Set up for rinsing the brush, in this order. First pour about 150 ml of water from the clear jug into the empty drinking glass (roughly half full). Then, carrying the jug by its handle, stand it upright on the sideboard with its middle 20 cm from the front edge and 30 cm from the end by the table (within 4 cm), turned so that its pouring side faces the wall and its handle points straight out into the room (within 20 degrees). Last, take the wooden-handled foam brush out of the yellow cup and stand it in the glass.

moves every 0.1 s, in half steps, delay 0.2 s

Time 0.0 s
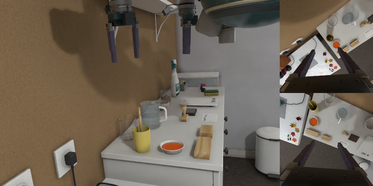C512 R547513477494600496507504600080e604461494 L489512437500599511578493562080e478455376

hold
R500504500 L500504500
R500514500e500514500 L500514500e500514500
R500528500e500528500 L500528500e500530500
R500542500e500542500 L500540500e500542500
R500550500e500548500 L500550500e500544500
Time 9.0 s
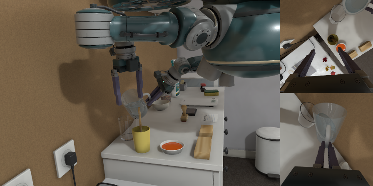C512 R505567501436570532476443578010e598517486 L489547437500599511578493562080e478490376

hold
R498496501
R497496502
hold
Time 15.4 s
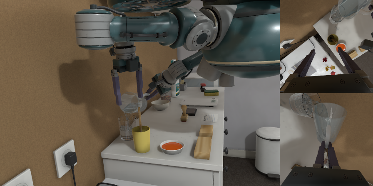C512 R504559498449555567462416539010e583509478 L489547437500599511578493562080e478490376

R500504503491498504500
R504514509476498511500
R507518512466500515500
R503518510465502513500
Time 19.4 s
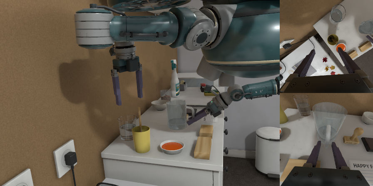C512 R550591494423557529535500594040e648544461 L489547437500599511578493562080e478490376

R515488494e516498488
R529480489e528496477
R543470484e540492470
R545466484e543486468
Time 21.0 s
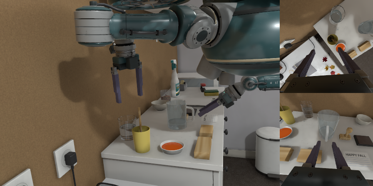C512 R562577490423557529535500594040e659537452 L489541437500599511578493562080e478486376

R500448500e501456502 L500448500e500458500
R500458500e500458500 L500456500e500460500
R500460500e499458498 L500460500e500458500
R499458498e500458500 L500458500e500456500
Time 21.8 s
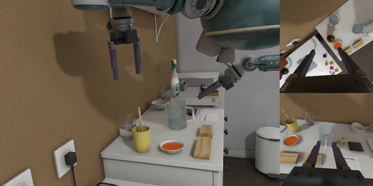C512 R561559490423557529535500594040e659518453 L489523437500599511578493562080e478468376

hold
R500500500
hold
hold
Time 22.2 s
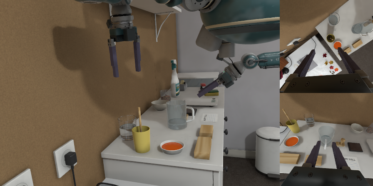C512 R561559490423557529535500594040e659517452 L489523437500599511578493562080e478466376

hold
hold
hold
hold
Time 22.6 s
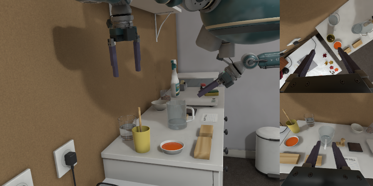C512 R561559490423557529535500594040e659517452 L489523437500599511578493562080e478466376

hold
L493512500504506502460e503494488
L486524501511512504500e510486473
L477540499518520507500
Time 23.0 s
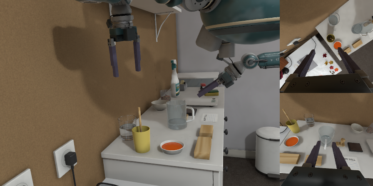C512 R561559490423557529535500594040e659517452 L488525437499599513580493560080e478466375

L473552500523526508500
L474558499524528509500
L481558501526528511500
L490558503526528511500
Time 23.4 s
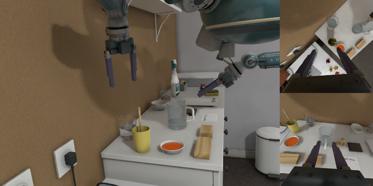C512 R561559490423557529535500594040e659517452 L484534437497596526588490546064e482460368

L498556504526528511500
L506552505526528511500
L516550508524528509500
L526546508524530509500
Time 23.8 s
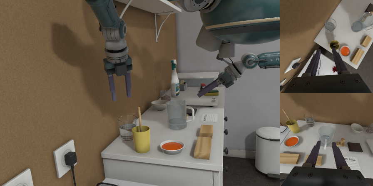C512 R561559490423557529535500594040e659517452 L483547438498589546597491522040e483459367

L533540511526530511500
L538532514524528509500
L542528516522526509500
L538522514519522509500
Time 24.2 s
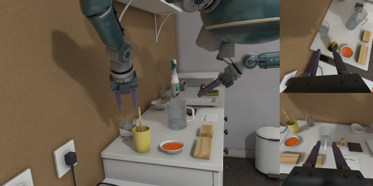C512 R561559490423557529535500594040e659517452 L490555440503579561600495501040e482466366

L530516510513518508500
L519510506508510504500
L507504500503504500500
hold
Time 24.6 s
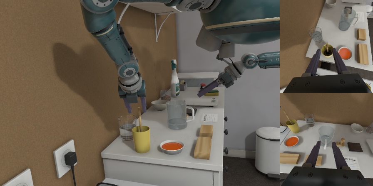C512 R561559490423557529535500594040e659517452 L495558442506574567600500491040e482472366

hold
hold
L502510509
L503522518498500501500
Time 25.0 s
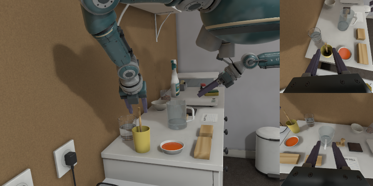C512 R561559490423557529535500594040e659517452 L496558442507574567600500490040e482472366

L503534528
L502542533
L503540535e482526563
L504534529e492530543
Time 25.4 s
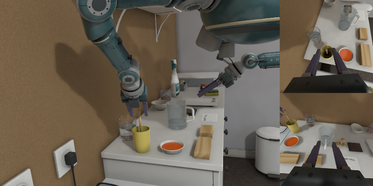C512 R561559490423557529535500594040e659517452 L496565448506574566599500490040e478476376

L503526520e497524527
L502518516e499516518
hold
L500504500
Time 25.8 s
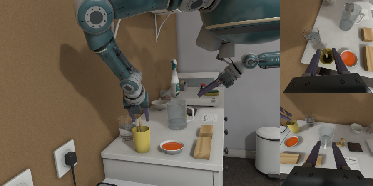C512 R561559490423557529535500594040e659517452 L497570453507575566600500490040e477481383

hold
hold
hold
L500500500500500500460
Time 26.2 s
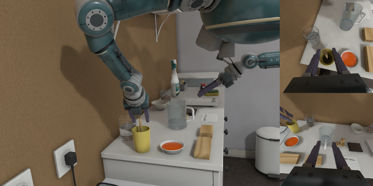C512 R561559490423557529535500594040e659517452 L497571452506575566600500490040e477481384

hold
hold
hold
hold
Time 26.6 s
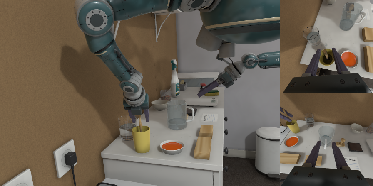C512 R561559490423557529535500594040e659517452 L497571452506575566600500490034e477481384

hold
hold
hold
hold
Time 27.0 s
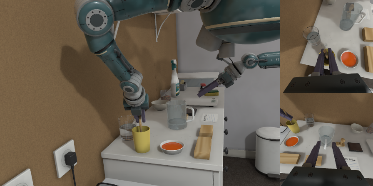C512 R561559490423557529535500594040e659517452 L497571452506575566600500490007e477481384

hold
L500490500
L498476501
L498454501
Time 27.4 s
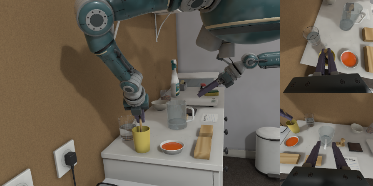C512 R561559490423557529535500594040e659517452 L497570452506575566600500490007e477481383

L497432500
L500416500
L501410502502500499500
L497420512504496499500
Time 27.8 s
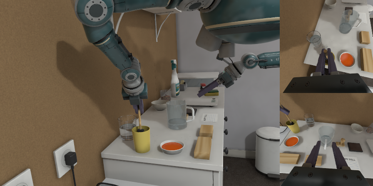C512 R561559490423557529535500594040e659517452 L496557452506575566600500491007e478474374

L485438531508486501500
L473462547511476502500
L468484558512470503500
L463496562515466504500
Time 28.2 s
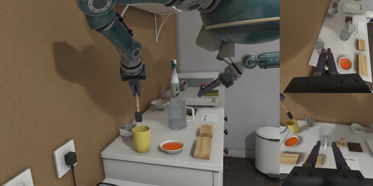C512 R561559490423557529535500594040e659517452 L493544459498571571600501503007e480472371

L463498564517464503500
L465500563517464503500e485528571
L466500562515466504500
L470500554514470502500
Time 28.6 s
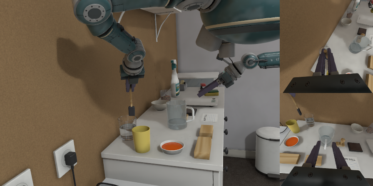C512 R561559490423557529535500594040e659517452 L486543471480563575597502524007e476476384

L475498541510476500500
L485500523506484501500
hold
hold
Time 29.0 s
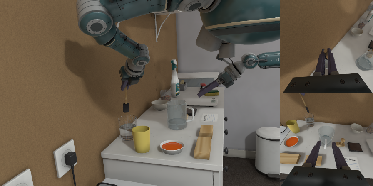C512 R561559490423557529535500594040e659517452 L481543480466557575591500541007e475481395

L500500500
hold
L500502500
L500512497503500500500
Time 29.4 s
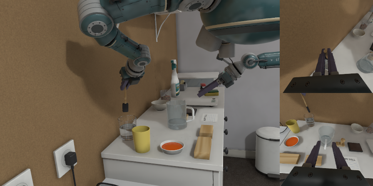C512 R561559490423557529535500594040e659517452 L481543480466557575591500542007e475481395

L502526496507500502500
L504542492511500504500
L504552489512500506500
L504556489514500505500
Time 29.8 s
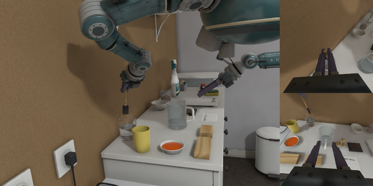C512 R561559490423557529535500594040e659517452 L481548480465553577591500542007e476485396

L506554491514500505500
L505546494511502504500
L504538495508502504500
L500534497
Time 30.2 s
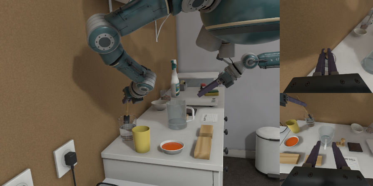C512 R561559490423557529535500594040e659517452 L483560478463544582591500541007e479493398

L500532497503500500500
L500528500503498500500
L500524500502498503500
L500514500501500502500
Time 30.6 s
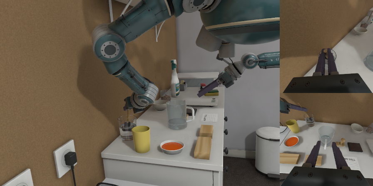C512 R561559490423557529535500594040e659517452 L483566477463541583591499541007e482498400

hold
hold
hold
L500500500500500500540
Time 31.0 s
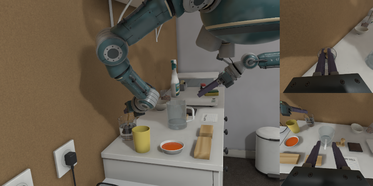C512 R561559490423557529535500594040e659517452 L483568477463541583591499541007e482500401

L500500500500500500540
L500500500500500500540
L500500500500500500540
L500500500500500500540
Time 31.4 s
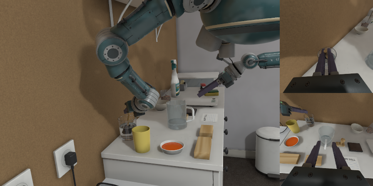C512 R561559490423557529535500594040e659517452 L483568477463541583591499541014e482500401

L500500500500500500537
hold
hold
hold
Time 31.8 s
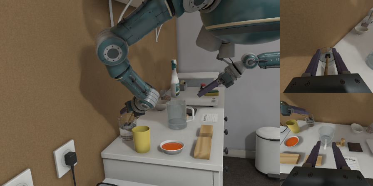C512 R561559490423557529535500594040e659517452 L483568477463541583591499541050e482500401

hold
L500498497
L505494486
L511486474
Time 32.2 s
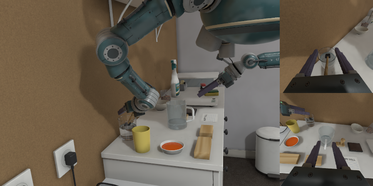C512 R561559490423557529535500594040e659517452 L483567477463541583591499541060e482500401

L519474461
L522464452e489476471
L526452444
L528442440
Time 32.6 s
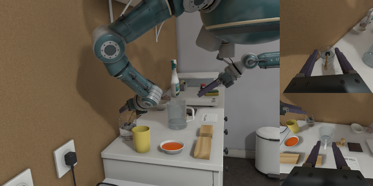C512 R561559490423557529535500594040e659517452 L487561468463541583591499541060e480496396

L527438438
L526440444
L520452456
L513468471
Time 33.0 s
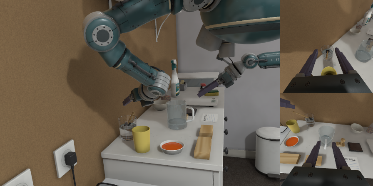C512 R561559490423557529535500594040e659517452 L492549456463541583591499541060e478489386

L506484488
hold
hold
L500500500
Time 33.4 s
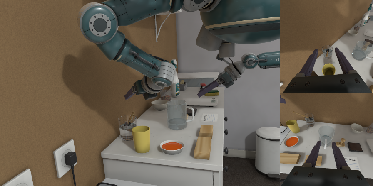C512 R561559490423557529535500594040e659517452 L493546453463541583591499541060e478486382

hold
hold
hold
hold
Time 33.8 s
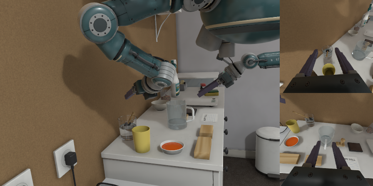C512 R561559490423557529535500594040e659517452 L493546453463541583591499541060e478486382

hold
hold
hold
hold
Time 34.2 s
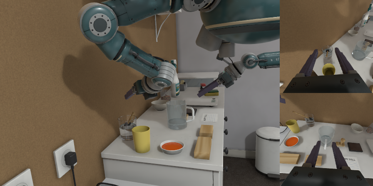C512 R561559490423557529535500594040e659517452 L493546453463541583591499541060e478486382

hold
hold
hold
hold
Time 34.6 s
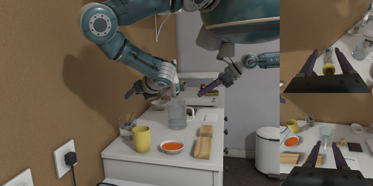C512 R561559490423557529535500594040e659517452 L493546453463541583591499541060e478486382

hold
hold
hold
hold
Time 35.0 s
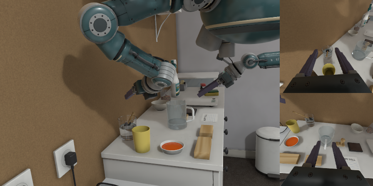C512 R561559490423557529535500594040e659517452 L493546453463541583591499541060e478486382

done
